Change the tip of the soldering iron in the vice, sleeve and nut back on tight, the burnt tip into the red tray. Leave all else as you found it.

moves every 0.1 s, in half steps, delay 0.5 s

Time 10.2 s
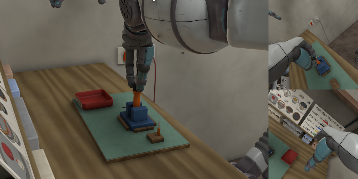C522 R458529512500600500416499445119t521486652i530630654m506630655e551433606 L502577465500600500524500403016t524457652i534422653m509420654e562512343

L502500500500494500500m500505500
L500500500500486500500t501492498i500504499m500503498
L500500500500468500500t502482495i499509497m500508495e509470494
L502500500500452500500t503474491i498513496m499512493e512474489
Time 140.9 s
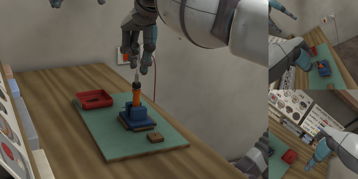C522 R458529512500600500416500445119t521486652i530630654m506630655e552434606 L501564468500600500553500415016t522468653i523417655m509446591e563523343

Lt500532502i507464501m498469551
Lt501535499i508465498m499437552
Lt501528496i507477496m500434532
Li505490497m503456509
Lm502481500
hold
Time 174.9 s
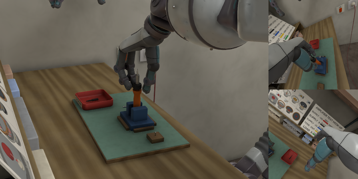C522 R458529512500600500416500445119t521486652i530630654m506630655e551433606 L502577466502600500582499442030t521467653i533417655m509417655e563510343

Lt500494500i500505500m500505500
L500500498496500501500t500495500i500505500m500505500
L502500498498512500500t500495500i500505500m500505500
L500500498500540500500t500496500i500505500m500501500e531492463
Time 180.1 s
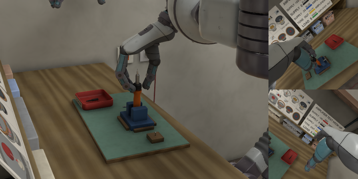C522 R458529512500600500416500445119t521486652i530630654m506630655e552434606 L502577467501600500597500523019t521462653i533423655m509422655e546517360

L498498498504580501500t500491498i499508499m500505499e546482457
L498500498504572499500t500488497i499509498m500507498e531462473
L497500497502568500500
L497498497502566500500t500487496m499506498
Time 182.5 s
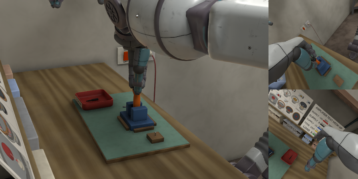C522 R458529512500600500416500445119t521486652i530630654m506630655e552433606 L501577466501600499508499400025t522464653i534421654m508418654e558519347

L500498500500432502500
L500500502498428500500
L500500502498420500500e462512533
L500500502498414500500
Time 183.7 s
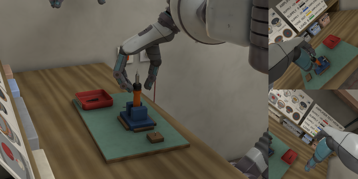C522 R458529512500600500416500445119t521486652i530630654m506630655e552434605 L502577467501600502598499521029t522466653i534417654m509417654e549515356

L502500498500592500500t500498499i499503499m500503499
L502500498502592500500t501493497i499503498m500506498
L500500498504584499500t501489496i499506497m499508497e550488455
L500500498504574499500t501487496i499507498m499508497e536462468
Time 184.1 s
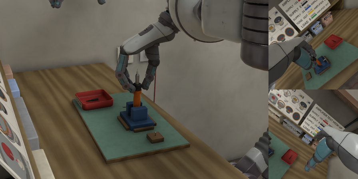C522 R458529512500600500416500445119t521486652i530630654m506630655e552433606 L502577467500600500599500517016t522459654i534423655m509422655e547515359

L500500498502568500500
L500498500502566500500
L498498498504564499500
L498500498503562497500
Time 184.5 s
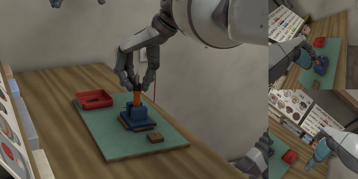C522 R458529512500600499416499445119t521486652i530630654m506630655e552434606 L502577467500600498589499454013t522458653i534425655m509423655e558512346

L498500500502562498500e486550509
L498500500500568500500
L498500500500572500500
L498500502500580498500t497488496
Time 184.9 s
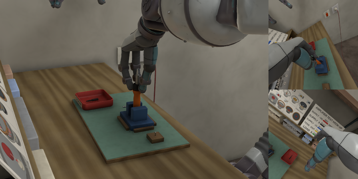C522 R458529512500600500416499445119t521486652i530630654m506630655e552434606 L502577466500600499555499416012t522458653i534427655m508424655e563506343

L498500502498592498500m500504498e444538561
L498500502498574498500t498494498i499503499m500502499
L500500502498538498500t499500500i500501500m500499500
L502500500500486500500t498500500i500501500
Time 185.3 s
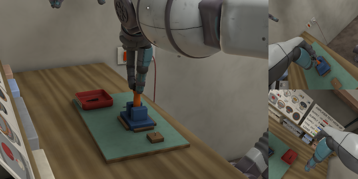C522 R458529512500600500416500445119t521486652i530630654m506630655e552434606 L501577466499600500510500400012t524458653i534426655m508425654e561515344

Lt497500500i500500499m500497501
Lt497500499i500499499m500498500
Lt498501500i500498500m500498500
Lt498505500i500494501m500494500
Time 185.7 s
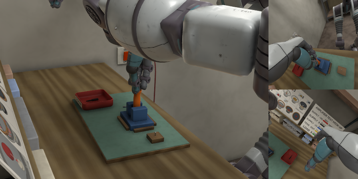C522 R458529512500600500416500445119t521486652i530630654m506630655e552433605 L501577466500600501457500410013t527459653i534425655m508427654e552524354

Lt496508500i500493500m501493500
L500500500500486500500t496508500m501496500e508486490
L500500500498452500500t497503500
L500500500498428500500t499500500
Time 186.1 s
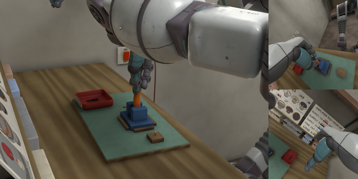C522 R458529512500600500416499445119t521486652i530630654m506630655e552433606 L501577466500600501465500406016t526460653i534424654m508423654e553524353

L502500500500424500500e540454459
L502500500502430500500t500499500
L502498502502454502500
L502500502502482502500
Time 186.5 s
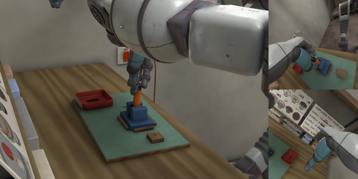C522 R458529512500600500416500445119t521486652i530630654m506630655e552433606 L501578466500600500473500404030t522468653i534418655m509417654e553523352

hold
hold
hold
hold
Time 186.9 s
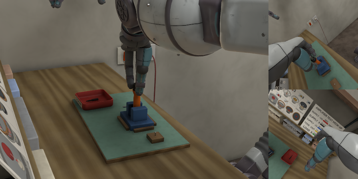C522 R458529512500600500416500445119t521486652i530630654m506630655e552433606 L501578466501600499525499403030t522467653i534417655m509417654e561514345

hold
L498500498500502500500t500496500i500503500m500503500
Lt500495500i500505500m500505500
L500500498500504500500t500495500m500505500e500496500
L502500500500506500500t500495500i500505500m500505500
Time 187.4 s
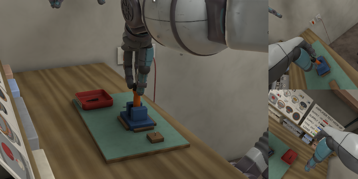C522 R458529512500600500416500445119t521486652i530630654m506630655e552433606 L501578466500600500529500404030t522467653i534417655m509417654e562513343

L500500500500510500500t499496500i500505500m500505500
L500500500500514500500t499495500i500505500m500505500
L500500500500520500500t500499500i499501500m500501500
L500500500500524500500t501490497i499505499m500505498
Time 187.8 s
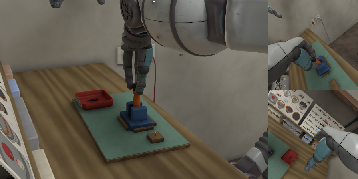C522 R458529512500600500416500445119t521486652i530630654m506630655e552433606 L501578466500600500528500404022t522463653i534421655m509421654e562513343

L500502498500526500500t502479492i498509496m499509495
L500502500500526500500t502472489i498514495m499513494e483514516
L498500500500526498500
L500500500498528498500t500477492i498512496m500511495
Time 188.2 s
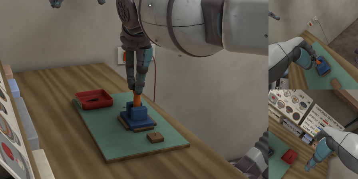C522 R458529512500600500416500445119t521486652i530630654m506630655e552433605 L501578466500600500519500402015t522460654i534425655m509425655e561514344

R500498500 L500500502498528500500t500475490i497513495m500512494
L500500502500528500500t498478492i497512496m500510495
L502498500500528498500t497475490i497514495m500511495e483506518
L502498502498526498500m500510495
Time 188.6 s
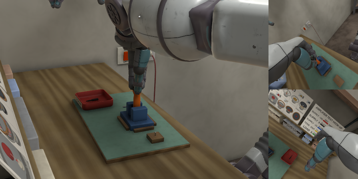C522 R458529512500600500416500445119t521486652i530630654m506630655e552433606 L501578466500600500500500400011t524457653i534425654m508426654e559518346

L500500500500494500500t494476490
hold
hold
hold
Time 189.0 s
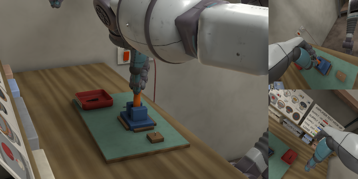C522 R458529512500600500416500445119t521486652i530630654m506630655e552434606 L501578466500600501479501402011t527457653i534424655m508427654e556522349

Lt493476491
Lt495483494i498510497m500507497
L500500502500498500500t498495498i500503499m500502499
L500500502500494500500t501500500i500499500m500499500
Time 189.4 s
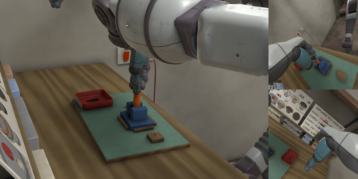C522 R458529512500600500416500445119t521486652i530630654m506630655e552433606 L501578466499600501480501402011t527457652i534425655m509427654e556522349

L500500500500494500500t500501500
L500500500498496500500i500499500m500498500
L500500500498496500500t499500500i500499500m500498500
L500498500t499502500i500497500m500496500
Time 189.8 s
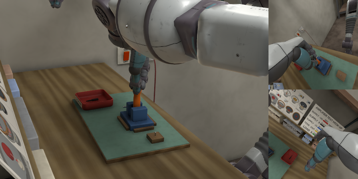C522 R458529512500600500416500445119t521486652i530630654m506630655e552433606 L501578466499600501480501402011t527458653i534424655m508427654e556522349

L500490500t497507500i499493500m500492501
L500478500t496512500i499491500m500489501
L500460500t496509500
L500440500i500497500e498468500
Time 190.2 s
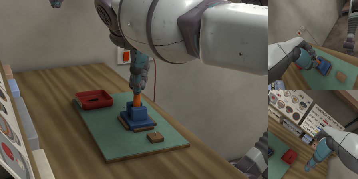C522 R458529512500600500416500445119t521486652i530630654m506630655e552433606 L501578466499600500484500401015t527460653i534423655m508426654e556522349

L500418502t498501500e498454500
L500408502e497450503
L500418500e498456502
L500438500e500464502
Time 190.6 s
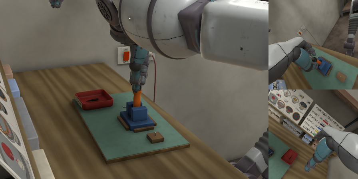C522 R458529512500600500416500445119t521486652i530630654m506630655e552433606 L501574466499600500485500401033t524469653i533415655m509416655e556520349

L498460500
L500478500
hold
hold
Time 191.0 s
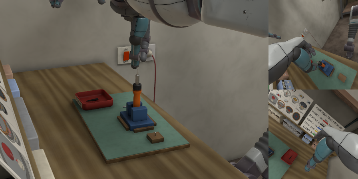C522 R458529512500600500416500445119t521486652i530630654m506630655e552434606 L501557466499600500485500401038t522471653i533413655m509413655e556512349

L498500500
hold
L500500500
hold
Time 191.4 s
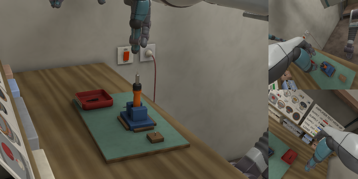C522 R458529512500600500416500445119t521486652i530630654m506630655e552433606 L501549466499600500485500401038t522471653i533413655m509413655e556506349

hold
hold
hold
hold
hold
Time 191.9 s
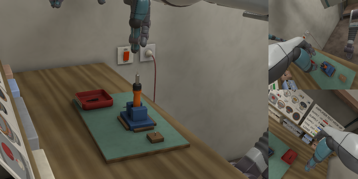C522 R458529512500600500416500445119t521486652i530630654m506630655e552433606 L501549466499600500485500401038t522471653i533413655m509413655e556506349

hold
hold
hold
hold
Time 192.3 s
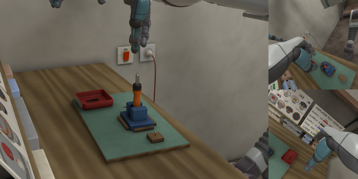C522 R458529512500600500416500445119t521486652i530630654m506630655e552433606 L501549466499600500485500401038t522471653i533413655m509413655e556506349

hold
hold
hold
hold
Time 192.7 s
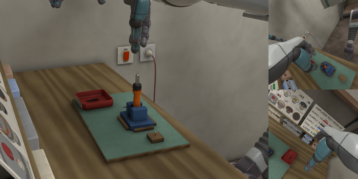C522 R458529512500600500416500445119t521486652i530630654m506630655e552433606 L501549466499600500485500401038t522471653i533413655m509413655e556506349

done
